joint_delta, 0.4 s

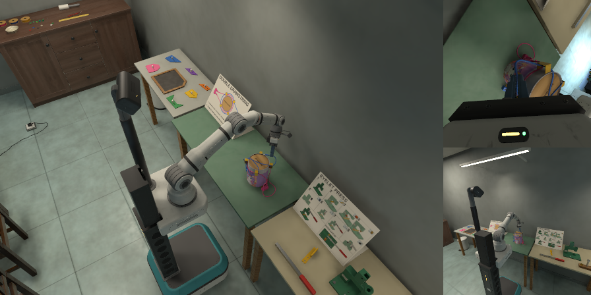R joints -7 63 62 -18 80 59, 678 5 180, -35 -34 -87, -63 -61 49, 3. Torso joints 611. Base. Camera -224 -936 1718, 33 57 -76, 86 -52 -2

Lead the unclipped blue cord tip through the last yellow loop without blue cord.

R478540449473589515497 B500500500
